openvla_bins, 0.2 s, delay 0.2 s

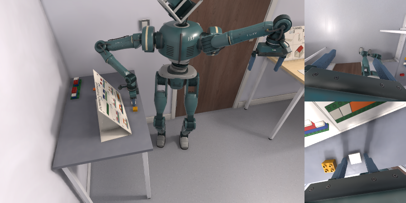R -140 2 1394, 2 74 67, -18 -66 73, 49. L 535 -162 901, 3 74 67, -99 -5 10, 110. Base. Camera 947, -3 -74 -67

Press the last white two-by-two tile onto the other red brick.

128 128 128 128 128 128 20 128 128 128 128 128 128 255 128 128 128
